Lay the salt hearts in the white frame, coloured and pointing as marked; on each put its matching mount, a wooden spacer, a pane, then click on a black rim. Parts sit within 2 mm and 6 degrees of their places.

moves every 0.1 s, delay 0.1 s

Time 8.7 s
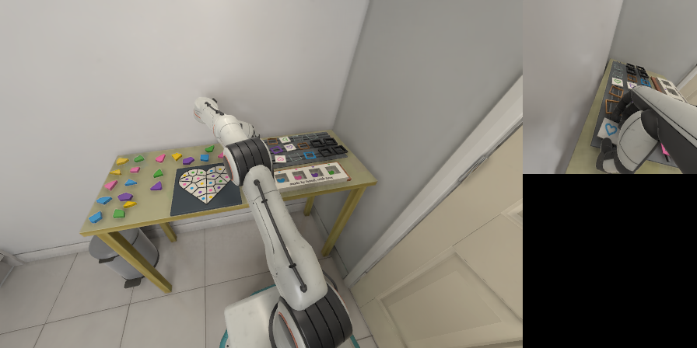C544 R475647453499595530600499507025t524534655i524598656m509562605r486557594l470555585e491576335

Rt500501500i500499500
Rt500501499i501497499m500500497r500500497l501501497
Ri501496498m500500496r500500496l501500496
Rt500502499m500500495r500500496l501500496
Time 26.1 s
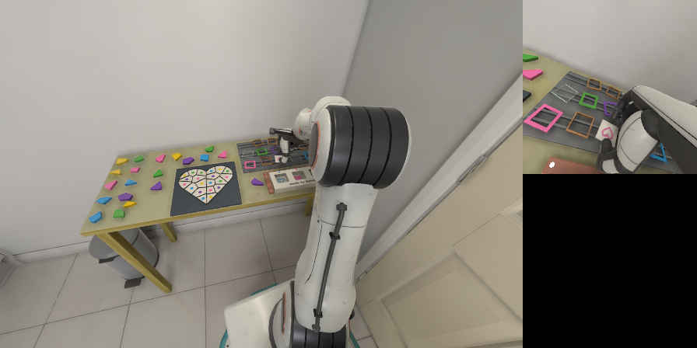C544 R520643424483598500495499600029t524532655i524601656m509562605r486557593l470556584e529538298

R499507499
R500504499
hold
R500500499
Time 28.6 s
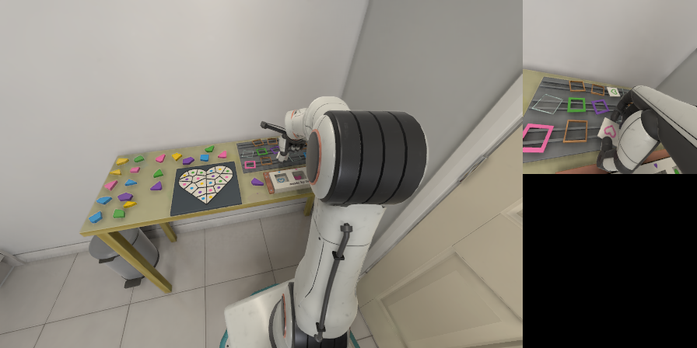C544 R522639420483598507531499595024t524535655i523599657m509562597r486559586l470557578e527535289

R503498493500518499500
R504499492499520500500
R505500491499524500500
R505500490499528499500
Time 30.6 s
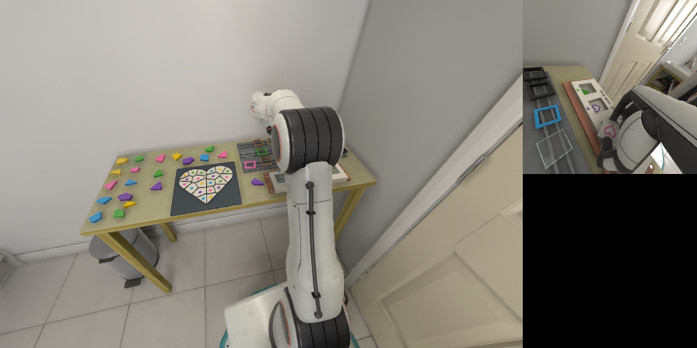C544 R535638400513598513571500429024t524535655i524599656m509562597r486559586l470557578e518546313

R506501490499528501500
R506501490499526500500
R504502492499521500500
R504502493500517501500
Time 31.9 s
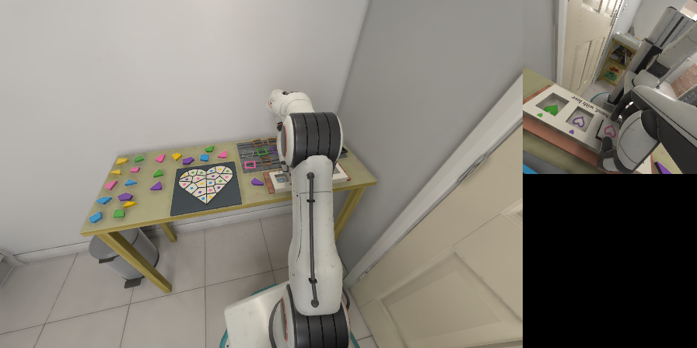C544 R539642394517598503523499403024t524535655i524599656m509562597r486559586l470557578e522553324

R500503499
hold
hold
hold
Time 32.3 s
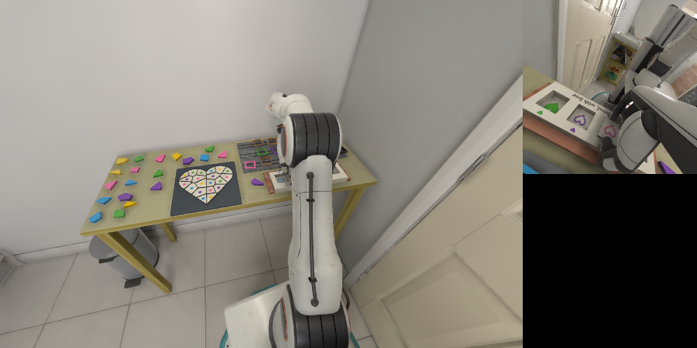C544 R539643394517598503523499403024t524535655i524599656m509562597r486559586l470557578e522554324

Rt500501500i500498500
Rt500501500i500499500
Rt500499500i500501500
Rt500498500i500502500
Rt500497500i500503501
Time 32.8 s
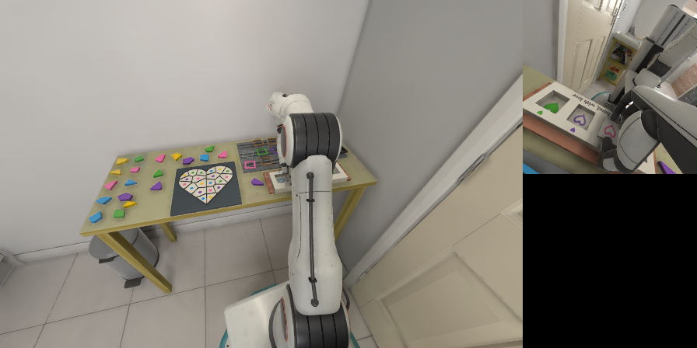C544 R539643394517598503523499403024t524535655i524599656m509562597r486559586l470557578e522553324

Ri500501500m500500504r500500503l500500502
Rm500500506r500498504
Rm500500506r500498504l500500502
Rm500500504r500500503l500500502
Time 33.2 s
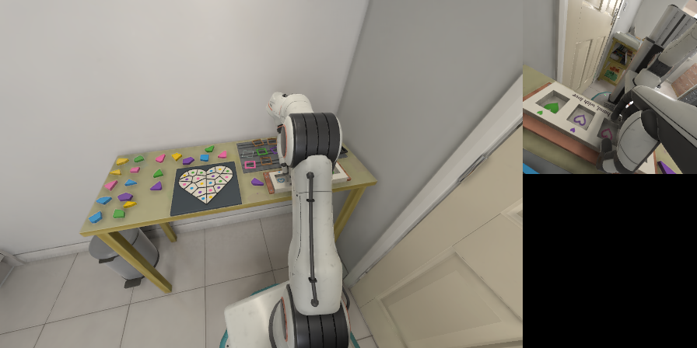C544 R539643394517598503523499403028t523532655i524601657m509562601r486558589l469557580e522554324

Rr500500503l500500502
Rl500500502
Rm500500501l501500502
hold
R500496501500499500500l501499501
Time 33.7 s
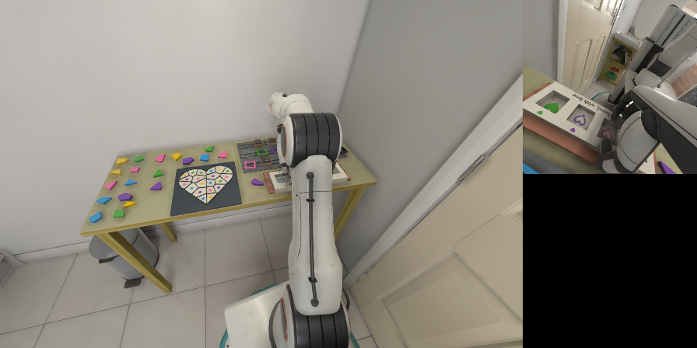C544 R539643394517598503523499403028t524532655i524601656m509562605r486557593l470557583e522554324

R500491503500497500500l500499501
R498489510500493500500l500499501
R497491519500487500500
R496495526500481500500
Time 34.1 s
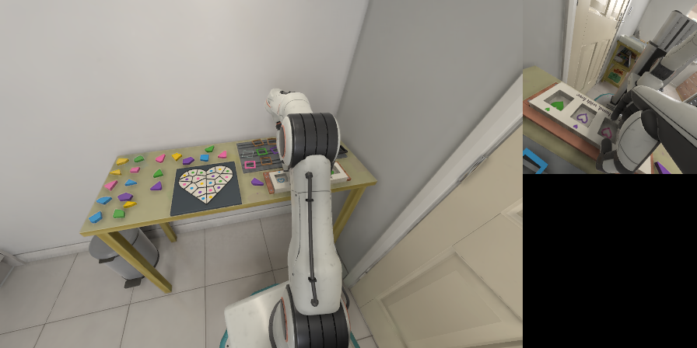C544 R538640398517599505530499405028t524532655i524601656m509562605r486557593l470555584e522554325

R496497532500477500500
R495498536501474500500
R495499538501473500500
R495499538501473500500
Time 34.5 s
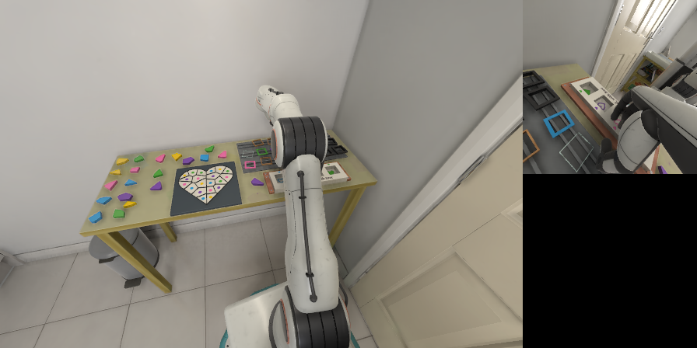C544 R536639412514599509561499421028t524532655i524601656m509562605r486557593l470555584e518558329

R495499538501473500500
R495498537502473500500
R495499537502473500500
R494499538502473500500
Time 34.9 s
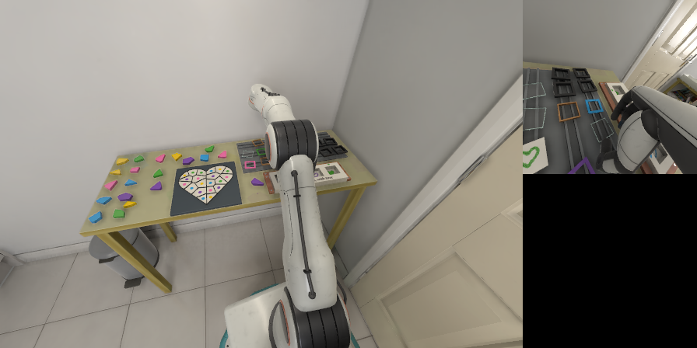C544 R533639429509599513587499451028t524532655i524601656m509562605r486557593l470555584e515561332

R495499538502473500500
R495498538502473500500
R495499538502473501500
R495499537502474501500
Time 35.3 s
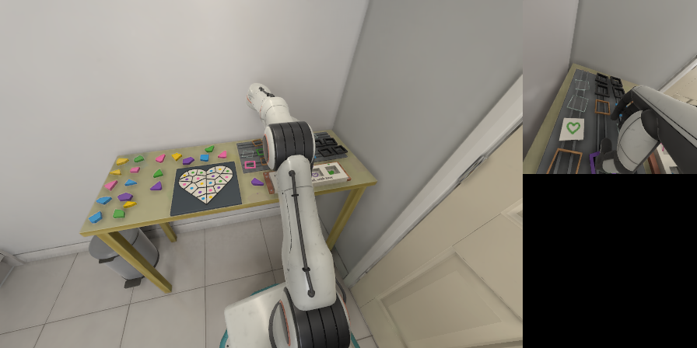C544 R531639446503599515599498490028t524532655i524601656m509562605r486557593l470555584e514563333

R496500534503476501500
R497501529503479501500
R497503524502483501500
R498505518502487500500
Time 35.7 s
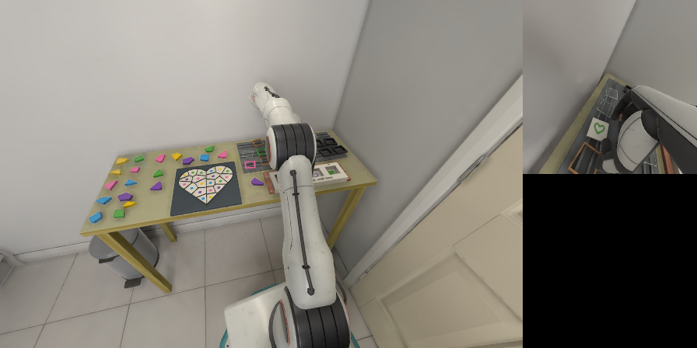C544 R528640460497599515597499523028t524532655i524601656m509562605r486557593l470555584e515565335

R499508510502493500500
R500506504502497501500
R500503501
hold
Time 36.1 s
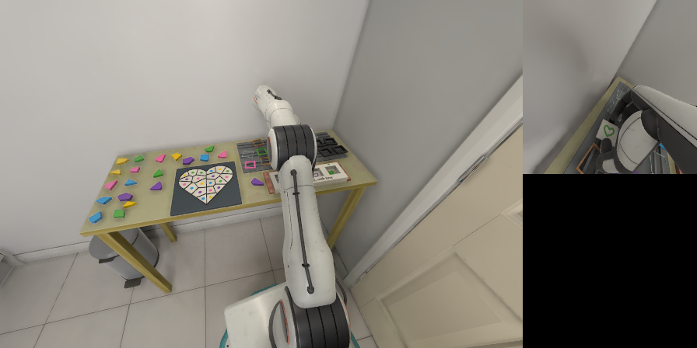C544 R528643464495599516595499533028t524532655i524601656m509562605r486557593l470555584e516567337

hold
R501503499
R501507499
R501508499
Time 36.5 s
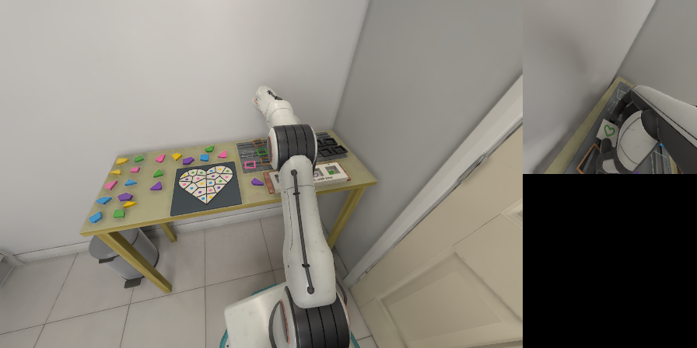C544 R528644464495598517595499533028t524532655i524601656m509562605r486557593l470555584e516567336

R501505499
R501502499
R500500499
hold
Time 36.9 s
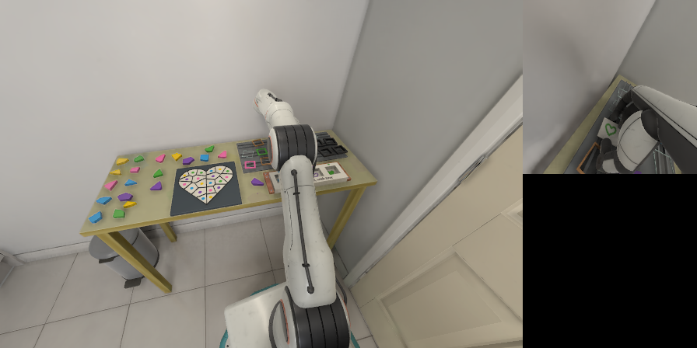C544 R528646464495598517595500533028t524532655i524601656m509562605r486557593l470555584e517567337

hold
R500500499
hold
Rt499500500
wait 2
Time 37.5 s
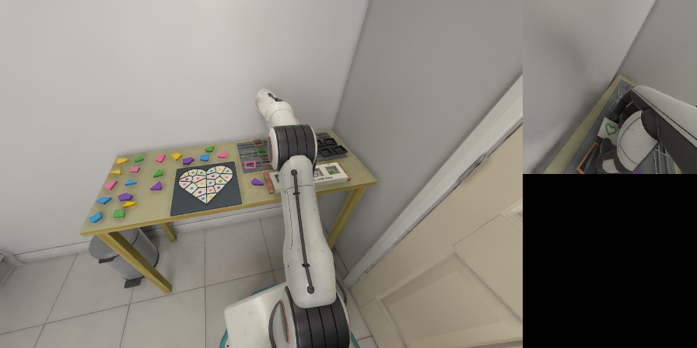C544 R528646464495598517595500532028t523532655i524601656m509562605r486557593l470555584e517567337

R500500499
Rt500499500
Rt500499499
hold
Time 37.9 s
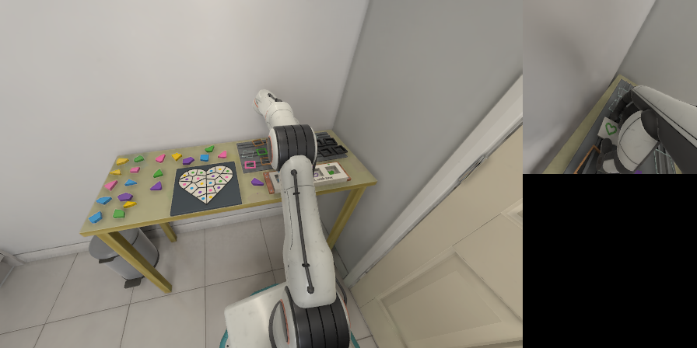C544 R528647464495598517595500532028t523532655i524601656m509562605r486557593l470555584e517567337

Rt501504500i500498500
Rt501507501i500495500
hold
Rt500499500i500499500
Rt500502499i500497499m500500498r499501499l500500499
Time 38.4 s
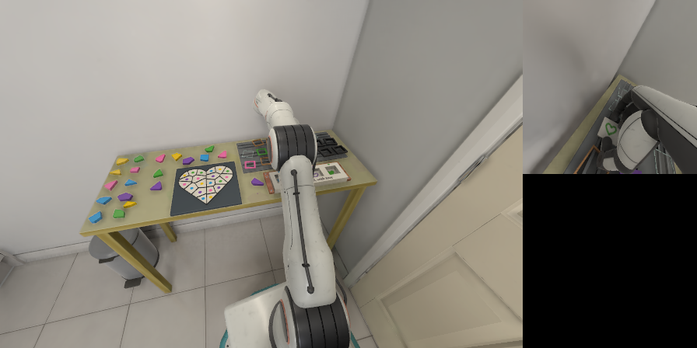C544 R528647464495598517595499533024t524535655i523599657m509562605r486557593l470555584e516567337

Rm500500496r499501497l501501497
Rm500500495r500500496l501501496
Rm500500495r500500496l501501496
Rm500500496r500501496l500501497
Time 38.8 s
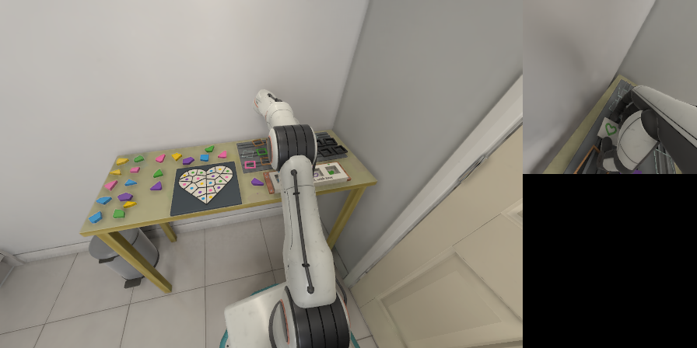C544 R528647464495598517595499532024t523535655i523598657m509562601r486557590l470556582e516567337

hold
hold
R501492499
R502486496500498500500
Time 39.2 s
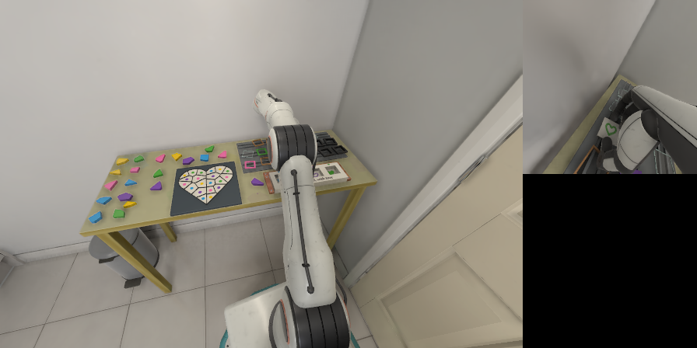C544 R528647464495598517595499532024t523535655i523598657m509562598r486558587l469557579e516567337

R508481488500492500500
R516482479500486500500
R523486470500481500500
R527492464500477501500
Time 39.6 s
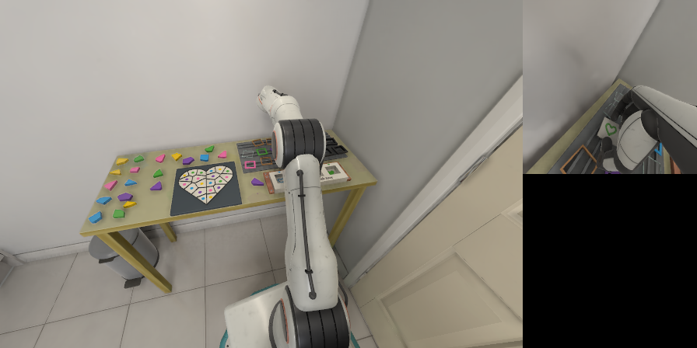C544 R531640459493599516590499543024t523535655i523598657m509562597r486558587l469557579e520558329

R529496461500474501500
R530497460500474501500
R526498465500478501500
R522499472500482500500
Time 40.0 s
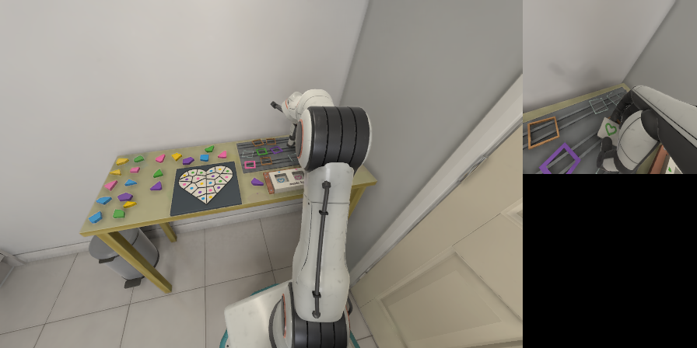C544 R543639444488599512568499573024t523535655i523598657m509562597r486558587l469557579e528544310

R520499475500483500500
R518499477500484501500
R518498477500486501500
R517499478500486500500
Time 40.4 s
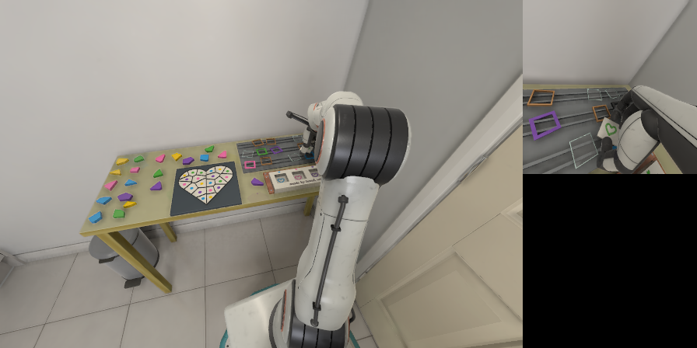C544 R552639433485598509546499589024t523535655i523598657m509562597r486558587l469557579e533539300

R516499478500485500500
R517499477499485501500
R517499477499485501500
R518500476500484501500
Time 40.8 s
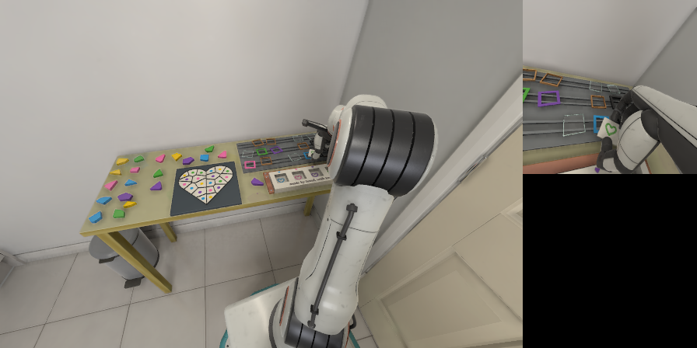C544 R559638423484599506526499597024t523535655i523598657m509562597r486558587l469557579e536538295

R519500474500482500500
R523500470499479500500
R523500470499479501500
R520502474500482501500
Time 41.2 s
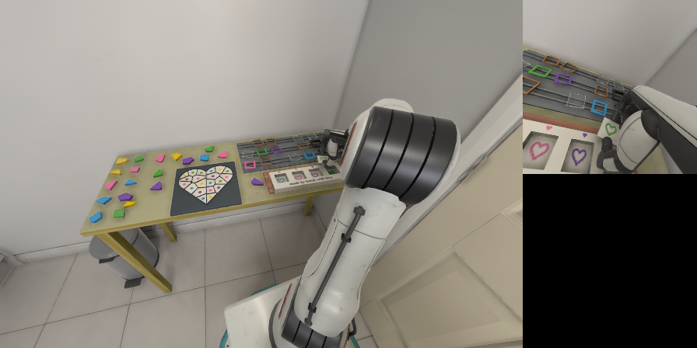C544 R568639412484599501499499600024t523535655i523598657m509562597r486558587l469557579e540538293

R514505480499486501500
R508507487499491501500
R504506494
R501503497499499500500
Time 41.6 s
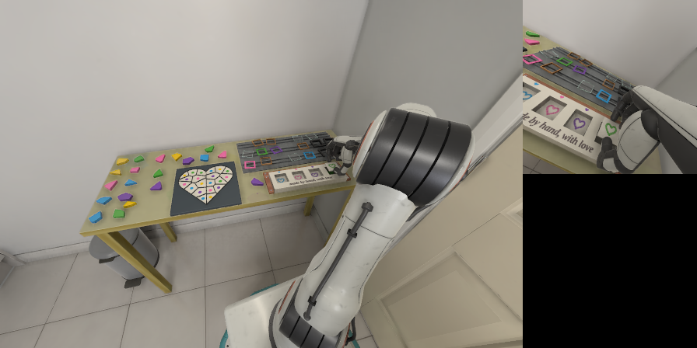C544 R575640403483599498479498598024t523535655i523598657m509562597r486558587l469557579e544539294

hold
R499499499499500500500
hold
hold
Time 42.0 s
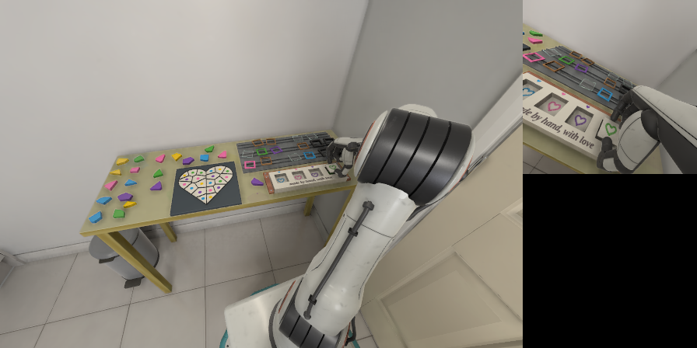C544 R575641403483598497478499597024t523535655i523598657m509562597r486558587l469557579e545539295

hold
R500503499500499500500
R499506499
R499506499500499500500
R499503500
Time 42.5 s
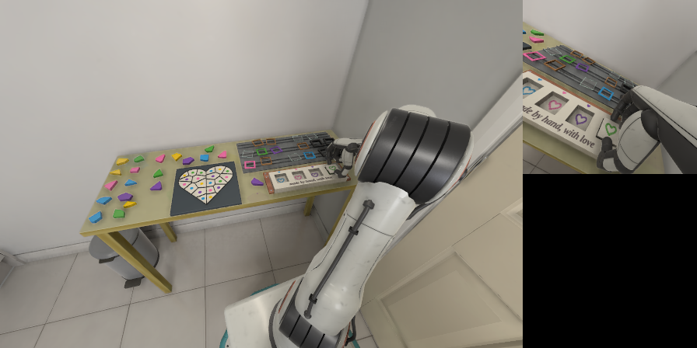C544 R575643402483598497477499597024t523535655i523598657m509562597r486558587l469557579e545540295

R500501500
hold
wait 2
Rt500501500i500499500
Rt500499500i500501500
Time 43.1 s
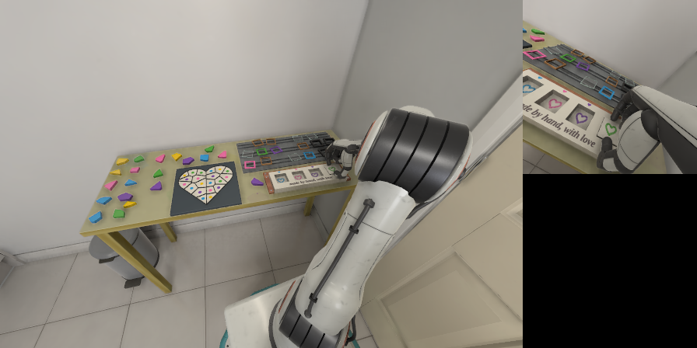C544 R575644403483598497476499597024t523535655i523598657m509562597r486558587l469557579e546540296

Rt500498500i500502500
Rt500497500i500503500
hold
hold
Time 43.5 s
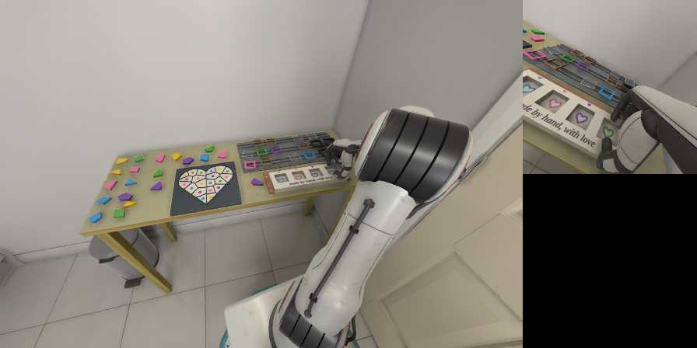C544 R575644403483598497476499597027t523533655i523600657m509562597r486558587l469557579e546540296

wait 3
R498493501
R496488504500500499500
R490487514501501497500m500500503r500500503l500499502
R482491524501502495500m500500505
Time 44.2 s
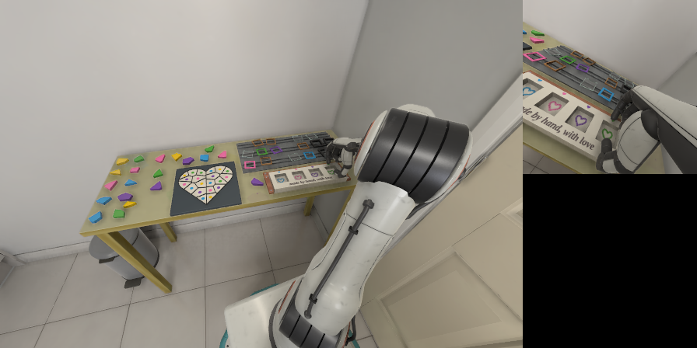C544 R578644410483598497476499597029t523532655i523601657m509562597r486558587l469557579e549542302

R475495534501503494500m500500506r500499504l500500502
R472498538502503493500i500500499m500500504r500500503l501500502
R472499539502503493500r500500503l501500502
R474500535502502493500m500500501r500500502l500500502
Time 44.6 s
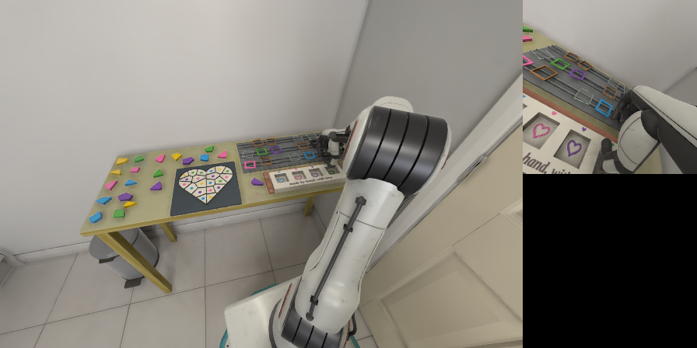C544 R565639417491600498480500598029t523532655i523601657m509562604r486557591l469557581e541540299

R479503529502502494500m500500501l500499502
R483507522502502496500r500500501
R490510512502501498500l501499501
R497510504
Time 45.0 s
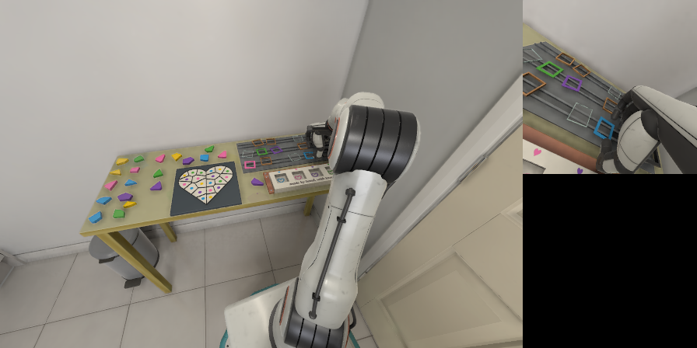C544 R556641430499600499483501599029t523532655i523601656m509562605r486557593l469556584e538542306

R500506500
hold
R500499499
hold
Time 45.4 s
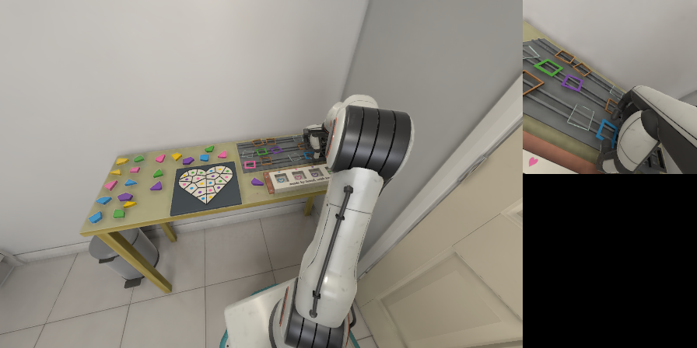C544 R555644431500600500483500599029t523532655i523601656m509562605r486557594l470555584e538543307

R500500499
R500503499
R500506498
R500507498
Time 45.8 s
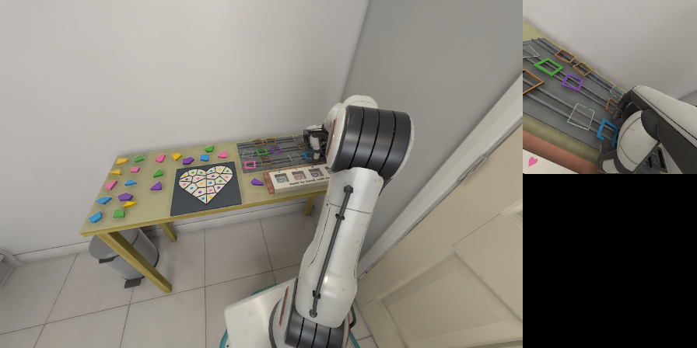C544 R555645431500600501483499599029t523532655i523601656m509562605r486557594l470555584e538543307

R500505499
hold
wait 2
Rt500505499i500495500
Rt501510499
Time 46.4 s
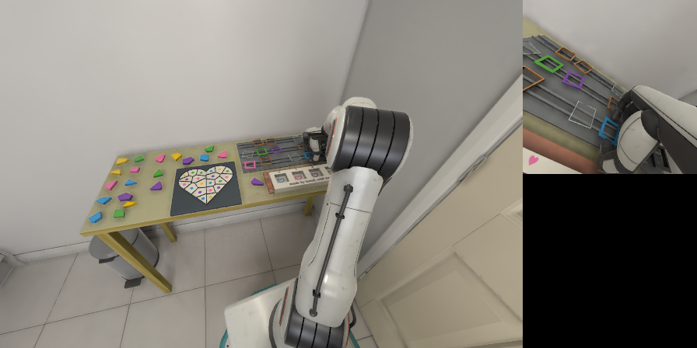C544 R555647431500600501483499599029t523532655i523601656m509562605r486557594l470555584e539544308

Rt501507500i501495501
Rt500501500i500499500
Rt500501499i501497499m500500497r500500497l500501498
Rm500499495r500500496l501500496
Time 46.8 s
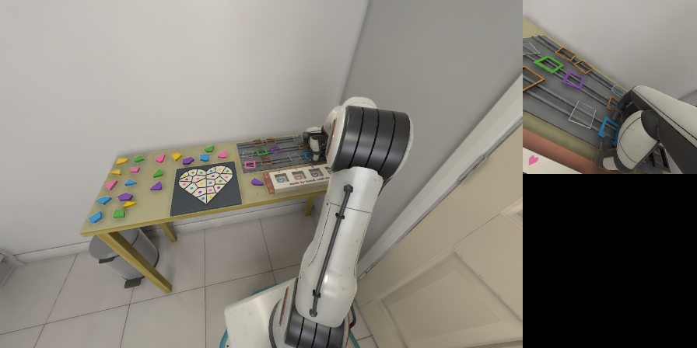C544 R555647431500600501483499599024t524536655i524599657m509562605r486557594l470555584e539543308

Rt500502499i500496499r500500496l501501496
Rt500503499m500500496r500501496l500501497
hold
hold
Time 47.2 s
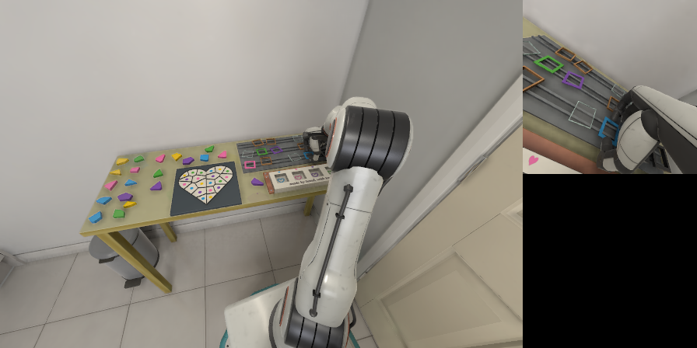C544 R555647431500600501483499599024t524535655i523598657m509561600r486558589l470557580e539544308

R500493499
R498486497m500500499r499500499l501500499
R492480490
R484481481500499500500
